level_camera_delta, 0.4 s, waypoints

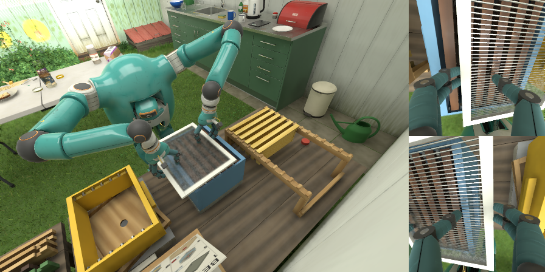R -190 592 432, 16 98 11, -81 20 -56, 55, tips 0 -36 146, 12 36 147, -12 36 147. L -45 594 588, -18 98 -12, -79 -21 -58, 54, tips 0 36 145, 12 -35 147, -12 -35 147. Base. Camera 1528, -6 70 71, 100 8 0

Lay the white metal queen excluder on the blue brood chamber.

R536510534502501497485t500501500i500483496m500479496 L527509519497502501485t500500500i500519497m500518497 B500499500
